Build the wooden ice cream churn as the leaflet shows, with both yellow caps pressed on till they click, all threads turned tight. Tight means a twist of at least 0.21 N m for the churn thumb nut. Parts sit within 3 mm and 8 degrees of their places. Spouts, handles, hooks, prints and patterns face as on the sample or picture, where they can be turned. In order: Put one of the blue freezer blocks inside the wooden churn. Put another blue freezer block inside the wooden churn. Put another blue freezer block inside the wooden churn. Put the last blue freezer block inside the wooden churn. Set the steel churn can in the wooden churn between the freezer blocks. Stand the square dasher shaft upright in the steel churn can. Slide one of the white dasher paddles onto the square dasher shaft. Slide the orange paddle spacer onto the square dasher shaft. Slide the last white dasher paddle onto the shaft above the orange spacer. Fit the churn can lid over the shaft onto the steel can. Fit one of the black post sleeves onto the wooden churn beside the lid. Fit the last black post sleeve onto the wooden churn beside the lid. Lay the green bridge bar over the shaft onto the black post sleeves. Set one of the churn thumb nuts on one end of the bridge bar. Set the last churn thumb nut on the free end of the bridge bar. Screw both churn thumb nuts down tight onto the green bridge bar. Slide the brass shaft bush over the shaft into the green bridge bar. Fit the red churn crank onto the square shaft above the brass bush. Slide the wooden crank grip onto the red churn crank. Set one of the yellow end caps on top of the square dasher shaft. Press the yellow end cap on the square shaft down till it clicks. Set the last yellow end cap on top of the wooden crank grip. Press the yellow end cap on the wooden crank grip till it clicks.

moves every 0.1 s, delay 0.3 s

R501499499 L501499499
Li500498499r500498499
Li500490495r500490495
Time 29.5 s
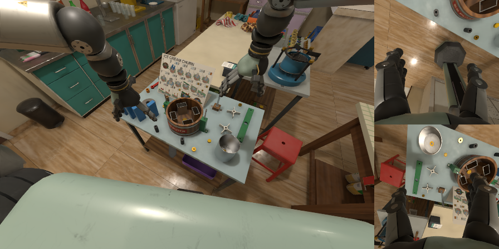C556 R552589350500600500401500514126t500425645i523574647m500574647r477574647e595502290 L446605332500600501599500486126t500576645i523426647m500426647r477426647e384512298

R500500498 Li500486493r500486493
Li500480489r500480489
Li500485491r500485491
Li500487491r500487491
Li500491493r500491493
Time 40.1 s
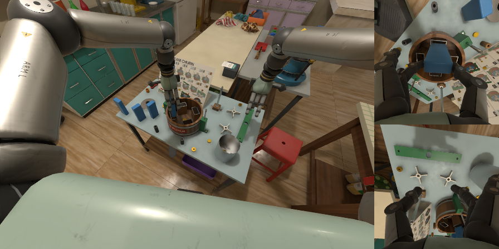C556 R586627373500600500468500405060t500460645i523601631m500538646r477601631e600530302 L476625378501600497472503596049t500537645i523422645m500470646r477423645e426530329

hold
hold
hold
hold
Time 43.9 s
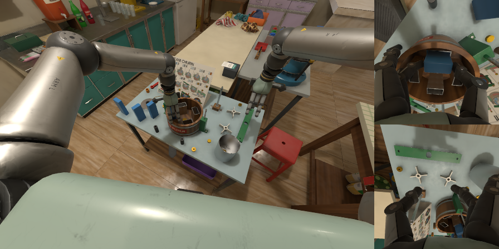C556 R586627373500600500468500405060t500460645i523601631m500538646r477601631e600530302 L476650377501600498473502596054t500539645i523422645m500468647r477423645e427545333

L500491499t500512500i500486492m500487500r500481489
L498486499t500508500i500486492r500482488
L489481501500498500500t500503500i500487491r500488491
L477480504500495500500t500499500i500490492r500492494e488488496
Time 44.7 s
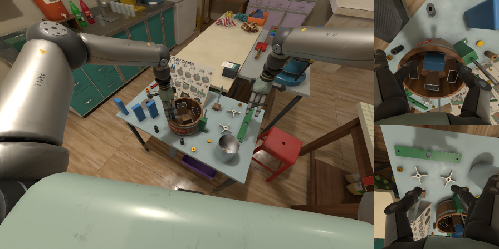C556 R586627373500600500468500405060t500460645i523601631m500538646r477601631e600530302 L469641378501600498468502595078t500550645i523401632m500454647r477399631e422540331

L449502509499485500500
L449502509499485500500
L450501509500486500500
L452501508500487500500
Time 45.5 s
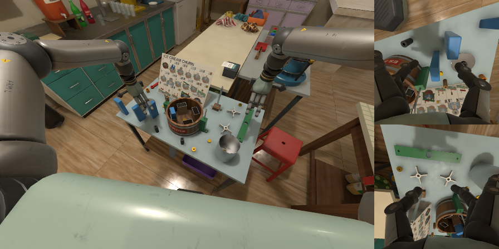C556 R586627373500600500468500405060t500460645i523601631m500538646r477601631e600530302 L425643387503600497432504574077t500548645i523398630m500454647r477398629e401542324

L493499500
hold
hold
hold
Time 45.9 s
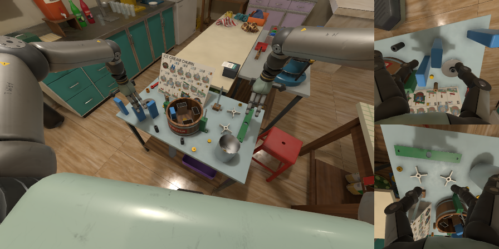C556 R586627373500600500468500405060t500460645i523601631m500538646r477601631e600530302 L416643389503600497429504571077t500548645i523398630m500454647r477398629e399544323

hold
hold
L502498499
hold
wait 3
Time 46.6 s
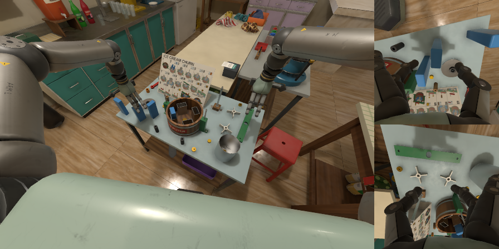C556 R586627373500600500468500405060t500460645i523601631m500538646r477601631e600530302 L416643389503600497429504571077t500548645i523398630m500454647r477398629e399544323

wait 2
L501505498500498500500t500497500m500503500
L502512498500497500500t500494500m500507500
L502516498t500490500m500510500
L501517499501499500500t500490500m500511500
L501514499t500490500m500512500
L500510498t500489500m500512500
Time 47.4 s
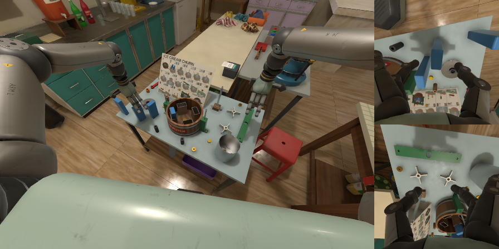C556 R586627373500600500468500405060t500460645i523601631m500538646r477601631e600530302 L416646389503600497428504569072t500546645i523398630m500457647r477398629e399545323

L500504498500500500500t500488500m500512500
L500501498t500488500m500512500
Lt500488500m500511500
Lt500489500m500506500
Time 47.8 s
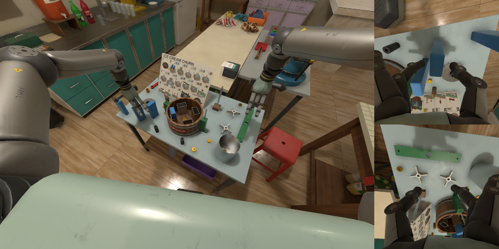C556 R586627373500600500468500405060t500460645i523601631m500538646r477601631e600530302 L417652389503600498427503568048t500535645i523398630m500470647r477398629e400549324

Lt500495500m500504500
Lt500493497i500501501m500514494r500502502
Lt500486494i500506505m500527487r500506505
L501498498t500481491m500533483
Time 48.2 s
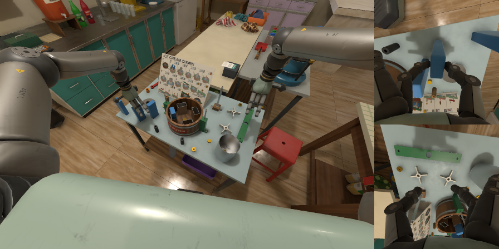C556 R586627373500600500468500405060t500460645i523601631m500538646r477601631e600530302 L417653389503600498427504568025t500523645i523398630m500481647r477398629e400550324

L501494498t500480491i500506505r500506505e502503501
L500489499t500479491i500506505m500533483r500506505e500503501
L500481499i500507505m500533482r500507505
L500472498i500507505r500507505
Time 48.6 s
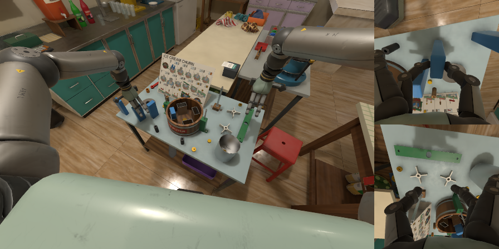C556 R586627373500600500468500405060t500460645i523601631m500538646r477601631e600530302 L417653389503600498427504568022t500522645i523402633m500482646r477402633e400549324

L499463497i500506504
L499456497i500506504r500505503e500476497
L503451494e501472496
L510451490
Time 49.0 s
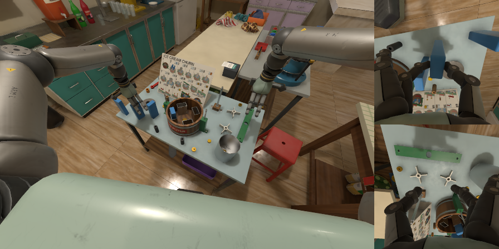C556 R586627373500600500468500405060t500460645i523601631m500538646r477601631e600530302 L417646389503600498427503568021t500522644i523409639m500482646r477409639e398547322

L520456486500502500500i500501500r500503501
L530464484499504500500e508474497
L540473483499507500500r500503502e514474500
L546481483500510500500i500503501r500505502e516481503
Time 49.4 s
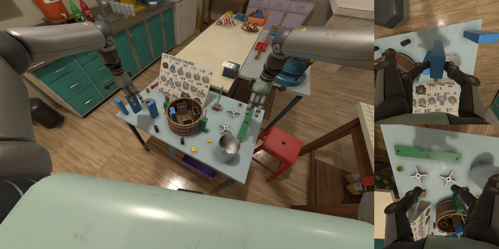C556 R586627373500600500468500405060t500460645i523601631m500538646r477601631e600530302 L418626387503600498427503568021t500522644i523415642m500482646r477414642e395536319

L549487483500511500500
L550491484499511500500i500505502r500502501
L552494485499511499500i500504502r500502501e527491510
L552495486500511499500e531487509
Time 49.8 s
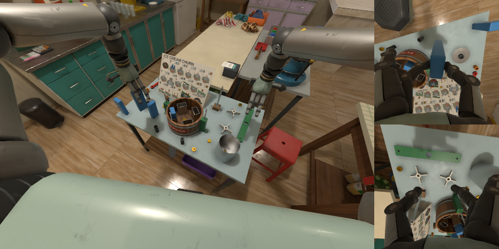C556 R586627373500600500468500405060t500460645i523601631m500538646r477601631e600530303 L434614380502600498435503576021t500522644i523416642m500482646r477418644e398526318

L552495487500511500500e533490510
L552495488500510500500e534496511
L552497488500510499500e535498510
L552499488500510499500e537499509
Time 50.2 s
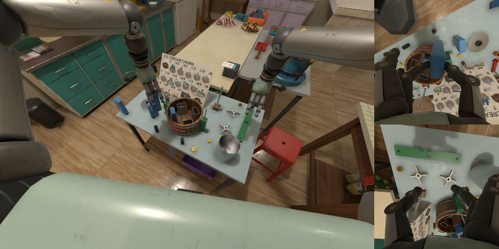C556 R586627373500600500468500405060t500460645i523601631m500538646r477601631e600530302 L456612373502600497448504586021t500522644i523421645m500482646r477422645e408521321

L550504488500509499500e538503510
L546509489500507500500e537507509
L539516490500506500500e532511508
L530520492500505499500e526513507
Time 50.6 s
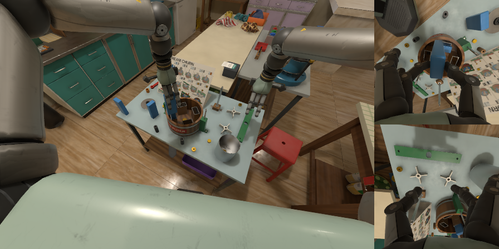C556 R586627373500600500468500405060t500460645i523601631m500538646r477601631e600530302 L479611369501600497462503593021t500522644i523422645m500482646r477422645e423519325

L518521495500503499500
L508520496
L502514498
L499508499
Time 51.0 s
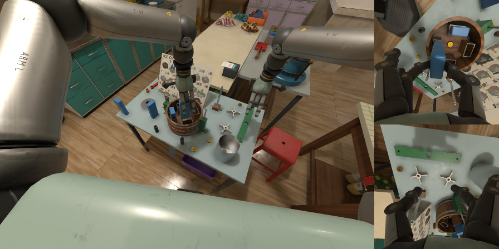C556 R586627373500600500468500405060t500460645i523601631m500538646r477601631e600530302 L496618365501600496471504596021t500522644i523422645m500482646r477422645e436523328

hold
hold
hold
hold
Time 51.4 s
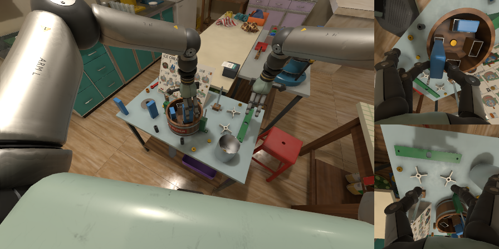C556 R586627373500600500468500405060t500460645i523601631m500538646r477601631e600530302 L499625365501600496472504596021t500522644i523422645m500482646r477422645e439527330

hold
L498499499
L497499499
hold
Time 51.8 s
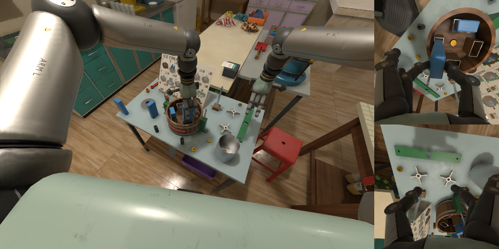C556 R586627373500600500468500405060t500460645i523601631m500538646r477601631e600530302 L498625365501600496472504596021t500522644i523422645m500482646r477422645e439527330

hold
hold
hold
hold
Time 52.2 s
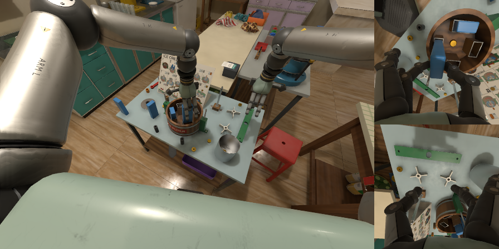C556 R586627373500600500468500405060t500460645i523601631m500538646r477601631e600530302 L498625365501600496472504596021t500522644i523422645m500482646r477422645e438527330

hold
L500502498501501500500
L501505497
L500505497501500501500
L500505498
L500505498
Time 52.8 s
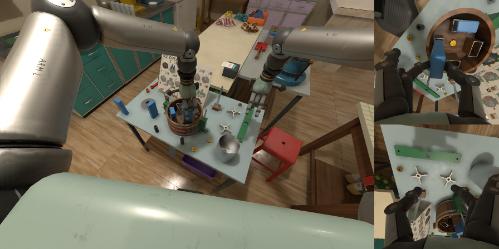C556 R586627373500600500468500405060t500460645i523601631m500538646r477601631e600530302 L498626365501600497473503596021t500522644i523422645m500482646r477422645e438527330

L499504499
L499506499
L499510499
L499516498
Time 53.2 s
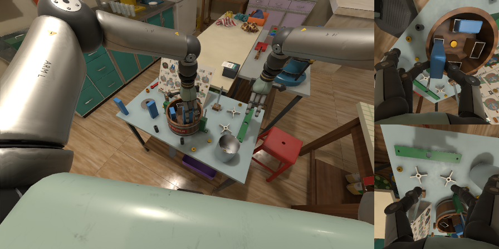C556 R586627373500600500468500405060t500460645i523601631m500538646r477601631e600530302 L498629364500600498473502596021t500522644i523422645m500482646r477422645e439529331

L499521499
L499525499
L499528498
L499525499
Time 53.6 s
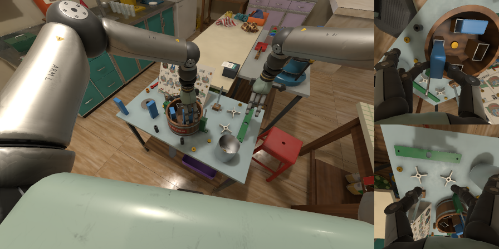C556 R586627373500600500468500405060t500460645i523601631m500538646r477601631e600530302 L498635364500600498473502596021t500522644i523422645m500482646r477422645e439532331

L499520499
L499513498
L499508498
L499503499
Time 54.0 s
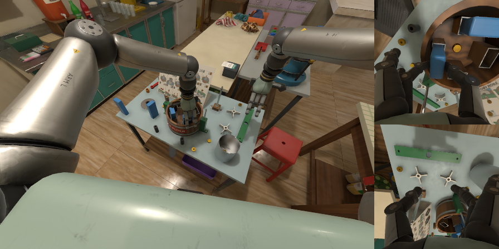C556 R586627373500600500468500405060t500460645i523601631m500538646r477601631e600530302 L498647364500600497473503596021t500522644i523422645m500482646r477422645e441539333

hold
hold
L499500499t500484494m500526489
Lt500494498m500509497
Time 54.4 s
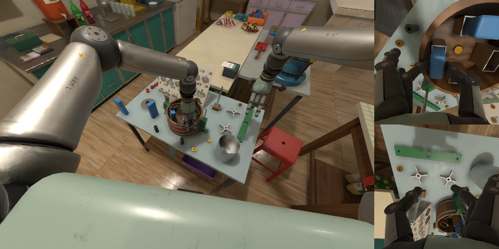C556 R586627373500600500468500405060t500460645i523601631m500538646r477601631e600530302 L498650365500600498473502596022t500522644i523422645m500482646r477422645e442543334

Lt500501500m500500501
Lm500499500
Lt500501500
L500499499m500500499
L500498499t500503500m500498499
L500496499t500507500i500492496m500492500r500492496
L499491499t500512500i500486492m500488500r500486492
L497486499t500512500i500481488m500487500r500484491
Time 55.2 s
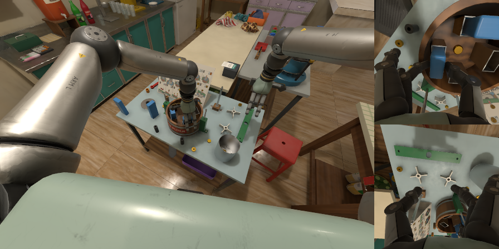C556 R586627373500600500468500405060t500460645i523601631m500538646r477601631e600530302 L498650365500600498473502596026t500524645i523422645m500480647r477422645e442543333

L490481502500499500500t500512500i500487491m500488500r500485490e493487498
L481479505500498499500t500512500i500489492m500489500r500488491e485485497
L468484510501496499500t500512500i500493495m500489500
L455491513501494499500t500513500m500488500r500495496
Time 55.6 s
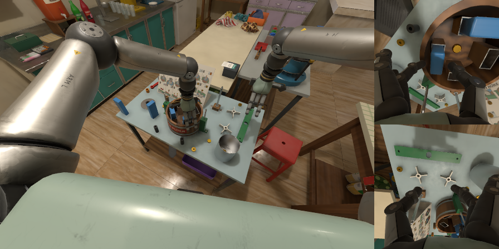C556 R586627373500600500468500405060t500460645i523601631m500538646r477601631e600530302 L498646365500600498473502596049t500535645i523407636m500468646r477407637e441541333

L450496515501492498500t500513500m500488500
L450498515501492497500t500513500i500499499m500488500
L451499515501491498500t500512500i500498498m500488500
L450498515501490498500t500509500m500491500e469501491
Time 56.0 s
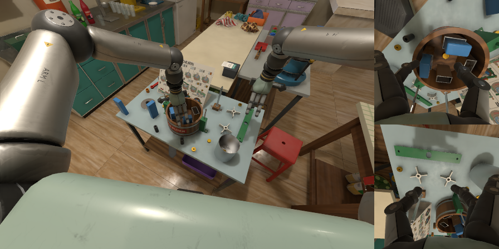C556 R586627373500600500468500405060t500460645i523601631m500538646r477601631e600530302 L482640370502600499466502594076t500548645i523399631m500454647r477398630e429535332

L452498514501491498500t500505500e469504490
L451498514502490498500r500499499e469511490
L450499514502489498500
L451499515502489497500
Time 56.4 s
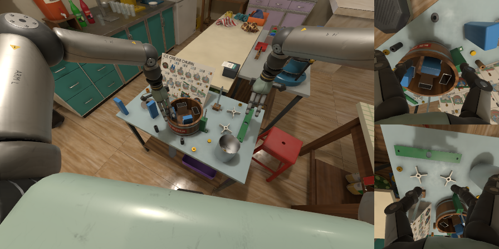C556 R586627373500600500468500405060t500460645i523601631m500538646r477601631e600530302 L461640377507600501453502588101t500561645i523399631m500441647r477398630e412536327

L451499515502490498500
L451498514502490498500
L452498514502489498500e483512491
L452498514502489498500
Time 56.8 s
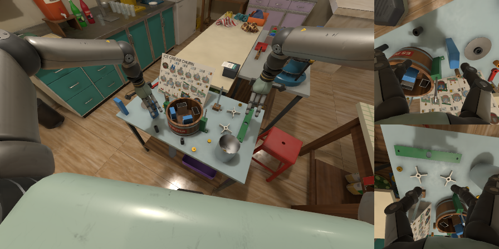C556 R586627373500600500468500405060t500460645i523601631m500538646r477601631e600530302 L440640384510599505439502580103t500562645i523399631m500440647r477399630e398539322

L452499514502490499500
L452498515503491499500
L453498514503491499500
L452498513502491499500
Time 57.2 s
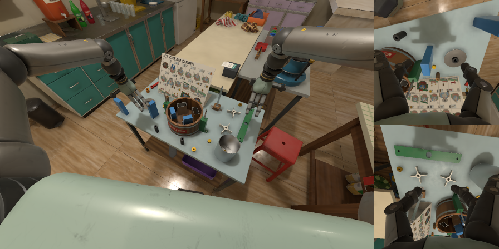C556 R586627373500600500468500405060t500460645i523601631m500538646r477601631e600530302 L419639391513599509428503569104t500562645i523399631m500440647r477399630e390543317

L454498513502493499500
L458499513502494499500
L464503511502495500500
L473506508502497500500
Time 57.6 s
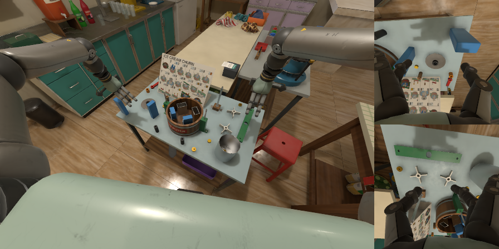C556 R586627373500600500468500405060t500460645i523601631m500538646r477601631e600530303 L397639398513598514419503559104t500562645i523399631m500440647r477399630e387546315

L483509504
L492508501
L498504499
hold
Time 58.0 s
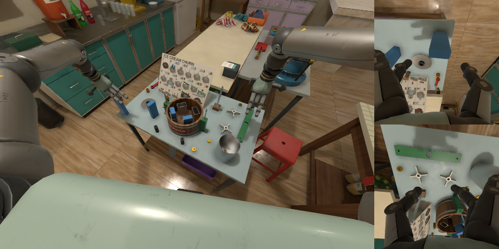C556 R586627373500600500468500405060t500460645i523601631m500538646r477601631e600530302 L383641403514598517416503554104t500562645i523399631m500440647r477399630e391550318

hold
hold
hold
L502499498
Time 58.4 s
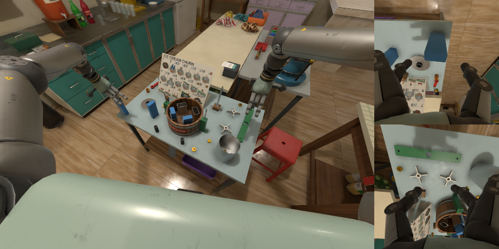C556 R586627373500600500468500405060t500460645i523601631m500538646r477601631e600530302 L381643403514598517416502554104t500562645i523399631m500440647r477399630e393552319

L503499498
L503499497
hold
hold
hold
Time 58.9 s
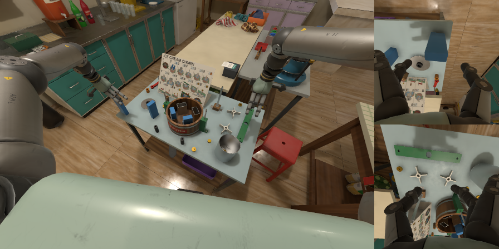C556 R586627373500600500468500405060t500460645i523601631m500538646r477601631e600530302 L382644403514598517416502554104t500562645i523399631m500440647r477399630e392552319

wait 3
L502504498499501501500t500495500i500498498m500503500
L503510498499503501500t500492500m500506500
L503515498t500489500m500509500
L501516498t500491500m500511500
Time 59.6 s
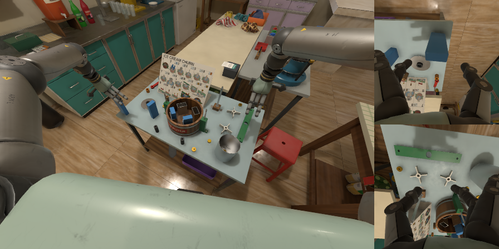C556 R586627373500600500468500405060t500460645i523601631m500538646r477601631e600530302 L382644403513598517416502554103t500562645i523399631m500440647r477399630e392552319

L501513498t500493500m500512500
L501509498t500495500m500512500
Lt500495500m500511500
Lt500493500m500511500
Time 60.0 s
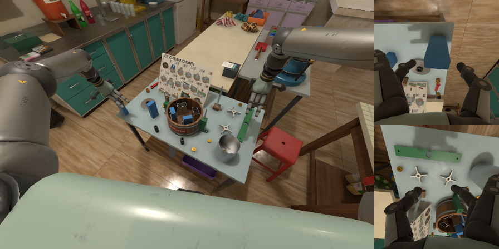C556 R586627373500600500468500405060t500460645i523601631m500538646r477601631e600530302 L382651403513598515417502556083t500552645i523400631m500451647r477399630e395556321

Lt500492500m500511500
Lt500491500m500505500
Lt500492500m500500499
Lt500491500m500498500
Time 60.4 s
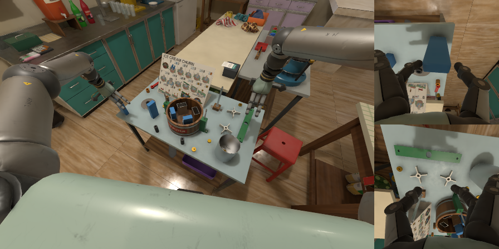C556 R586627373500600500468500405060t500460645i523601631m500538646r477601631e600530302 L382653403513598516417502556064t500546645i523400631m500464647r477399630e396558321

Lt500499499m500505499
Lt500492498i500500499m500519496r500501501
L501495497t500483496i500503502m500532490r500504503
L502490498t500477494i500505504m500535487r500507506
